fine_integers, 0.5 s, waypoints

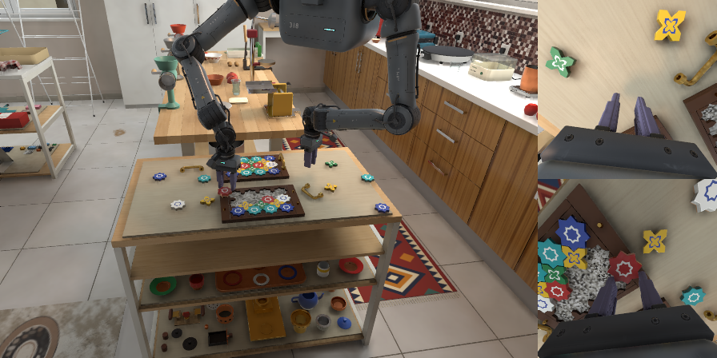R 367 -158 69, 0 0 -100, 32 -95 0, 39. L 25 0 69, 0 0 -100, 100 -1 0, 28. Base. Camera 1217 621 785, -70 -49 -51, -58 81 2
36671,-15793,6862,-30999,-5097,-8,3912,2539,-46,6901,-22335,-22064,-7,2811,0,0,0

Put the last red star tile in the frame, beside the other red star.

32948,-7824,6214,-29203,-11653,8,3412,-9067,1505,6101,-18254,-25512,46,2811,37,46,2
